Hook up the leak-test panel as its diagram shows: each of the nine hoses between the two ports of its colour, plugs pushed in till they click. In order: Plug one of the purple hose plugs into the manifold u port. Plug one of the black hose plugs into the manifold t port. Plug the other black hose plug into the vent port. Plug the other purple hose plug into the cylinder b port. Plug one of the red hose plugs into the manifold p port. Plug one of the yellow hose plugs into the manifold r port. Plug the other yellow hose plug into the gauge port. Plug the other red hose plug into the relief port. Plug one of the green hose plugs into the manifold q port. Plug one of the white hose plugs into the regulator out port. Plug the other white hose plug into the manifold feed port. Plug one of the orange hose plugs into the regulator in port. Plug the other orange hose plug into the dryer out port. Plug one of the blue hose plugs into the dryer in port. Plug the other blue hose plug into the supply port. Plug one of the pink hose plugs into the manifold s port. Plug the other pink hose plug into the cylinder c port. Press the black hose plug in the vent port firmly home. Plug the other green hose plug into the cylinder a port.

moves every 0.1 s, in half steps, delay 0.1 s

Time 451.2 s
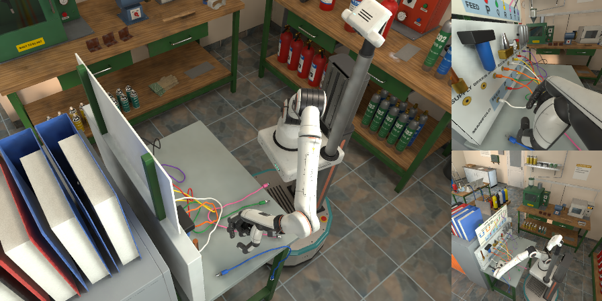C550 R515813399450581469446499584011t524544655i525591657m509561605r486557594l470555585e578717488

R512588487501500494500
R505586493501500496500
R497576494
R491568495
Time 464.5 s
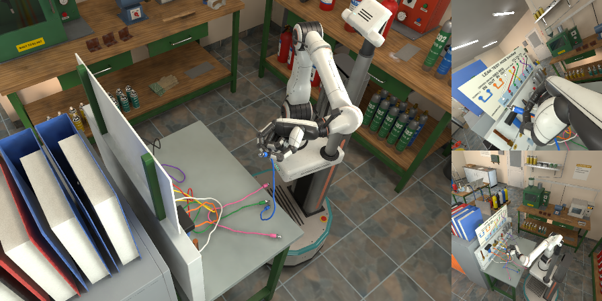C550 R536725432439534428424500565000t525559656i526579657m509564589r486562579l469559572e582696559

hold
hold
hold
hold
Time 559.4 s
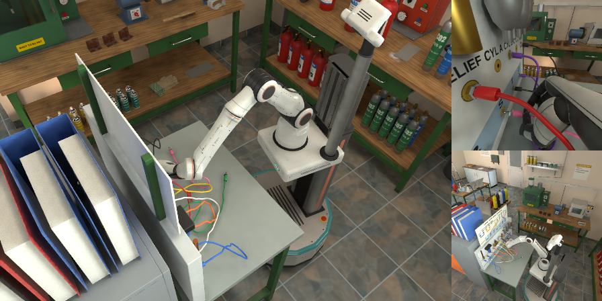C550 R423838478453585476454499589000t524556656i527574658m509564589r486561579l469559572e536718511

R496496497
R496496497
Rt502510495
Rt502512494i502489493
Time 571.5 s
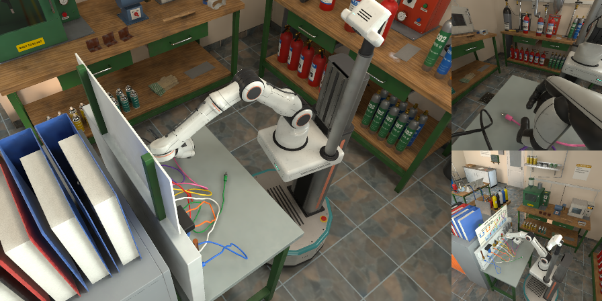C550 R446830526467587537580504561011t524543654i525590657m509562605r486557594l470555584e525723518

R494554511
R494556513504502501500
R494548511
R497532508
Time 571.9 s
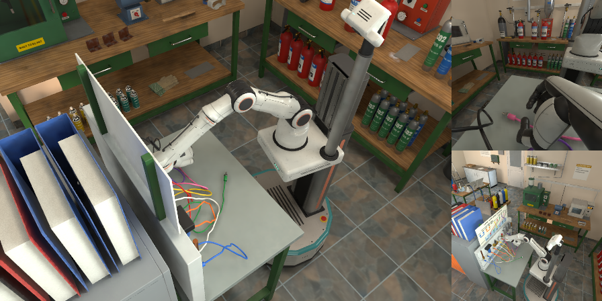C550 R444842529469583547582499557011t524543654i525590657m509562605r486557594l470555584e518734514

hold
R502500502
hold
hold
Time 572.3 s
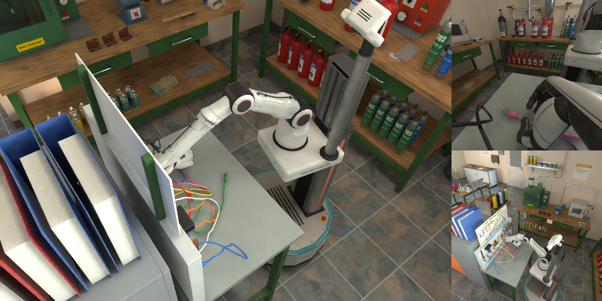C550 R444844529468583546582500557011t524543654i525590657m509562605r486557594l470555584e517736514

hold
hold
hold
R494506513t500504500i501495500
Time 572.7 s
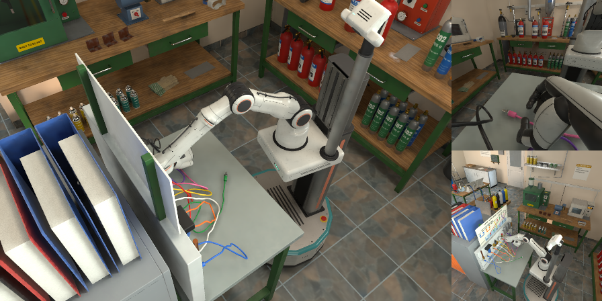C550 R444845529468583546582500557011t524543654i525590657m509562605r486557594l470555584e517736514

R486514526
R486520528500498500500t500504500
R489522521t500501499i500498498m500500499
R496520514t501507497i501492496m500500496r500500497l500501497
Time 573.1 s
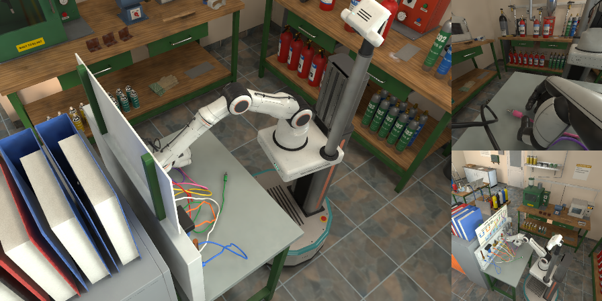C550 R441848534468583546582500558005t524547654i526586657m509562605r486557594l470555584e515738516

R499518508t500498500i500499500m500500501r500499500l501500500
R499516504t501504499i501495499m500500499r500500498l500500499
R500514502t499498502i499504502m500500502r500500502l500500502
R502508500m500500501l500500501
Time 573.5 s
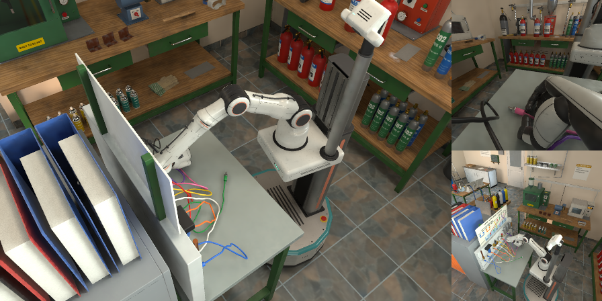C550 R440853535468583546582500558000t525550653i526581655m509562604r486557592l470555583e513740516

R502502500
hold
hold
Rt500502500i500499500
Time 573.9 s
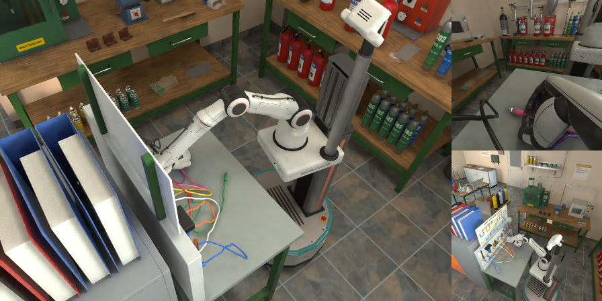C550 R440853535468583546582500558003t524549655i525585656m509562605r486557594l470555585e513741516

Rt500505500i500495500
Rt500505500
Rt500504500i500495500
Rt500503500i501495500
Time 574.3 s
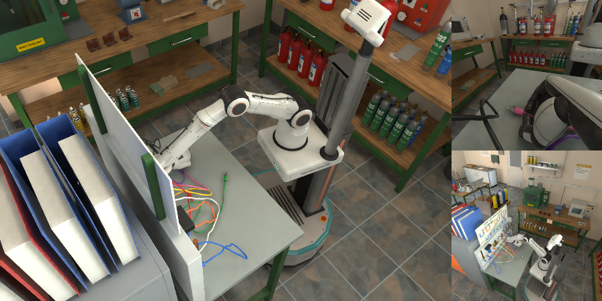C550 R440853535468583546582500558000t524553655i526581657m509562605r486557594l470555585e513741516

Rt500503500i501495500
Rt500503500i501495500
Rt500499499i500494499
Rt500499499i500494499
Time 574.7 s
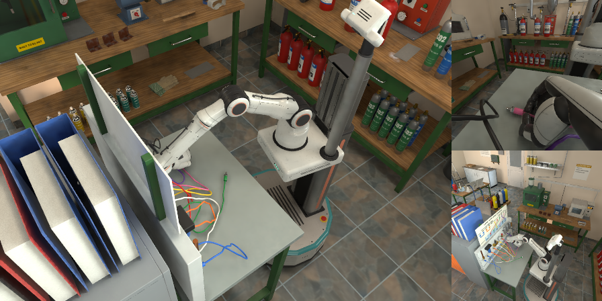C550 R440853535468583546582500558000t524555656i526578658m509562605r486557594l470555585e513741516

Rt500503498i500497498
Rt501509496i501495496m500500497r500501497l501500497
Rt501510496i502494496m500499495r500500496l501501496
Rm500500495r500500496
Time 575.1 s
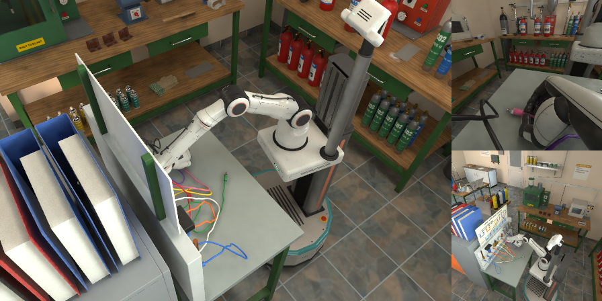C550 R440853535468583546582500558000t525554655i526576657m509562604r486557592l470556583e513741516

Rm500500495r500500496l501501496
Rm500500495r500500496
Ri500493496m500500496r500500496l501501497
Rm500500496r500501496l500501497
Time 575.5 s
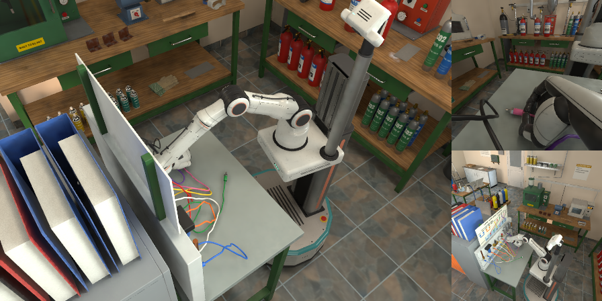C550 R440853535468583546582500558000t525555655i527576657m509561597r486557587l470557578e513741516

Rm500500496r500501496l500501497
Rm500500496r500501496l500501497
Rm500501496r499501496l500501497
R502486502
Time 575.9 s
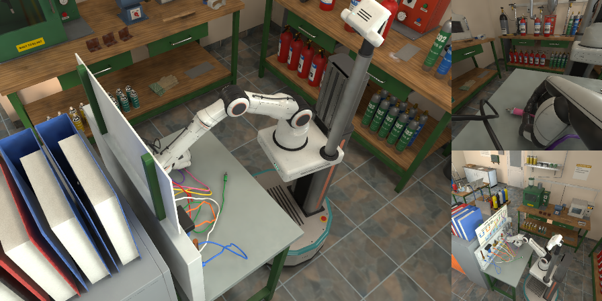C550 R440853535468583546582500558000t525555655i526576657m509561592r486558582l470558574e513741516

R502472502m500502498r499502498l500501498
R502464500
R502466500r500502499
R502478502r500502499
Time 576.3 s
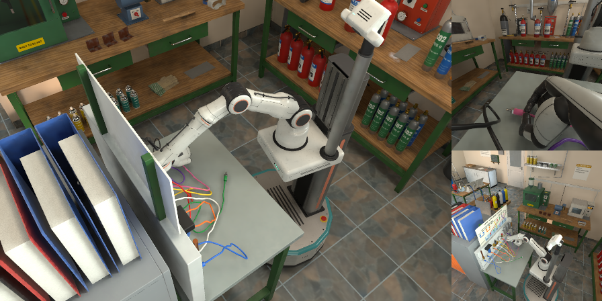C550 R441848535468583546582500558000t525555655i526576657m509564589r486560580l469559572e514738516

R500490502
hold
hold
hold
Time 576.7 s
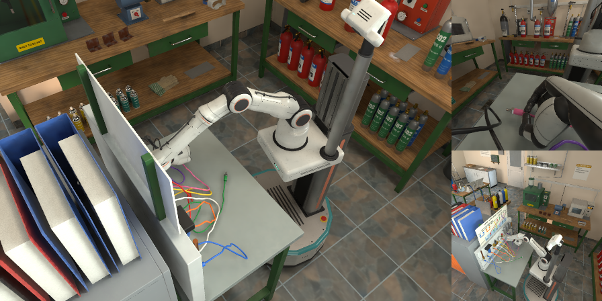C550 R440846535468583546582500558000t525555655i526576657m509564589r486561579l469560572e515737517

R502474500
R502448502500498500500
R505432505500486500500t501509496i502492496
R507432507500474502500t501508496i502493496
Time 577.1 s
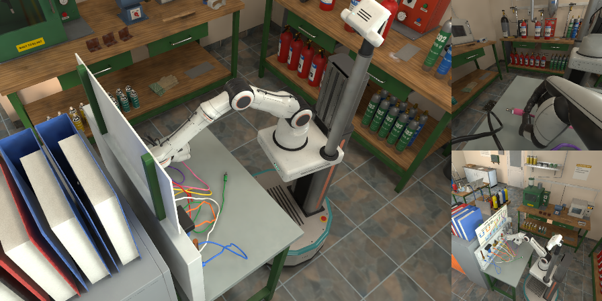C550 R440839535467583545580500559000t525555655i526576657m509564589r486561579l469560572e517734517

R507438507500468502500
R509450509502466500500t501510495i501491495
R509454509502464500500t501511495i501490494
R507454509502466502500t501513494i502488493
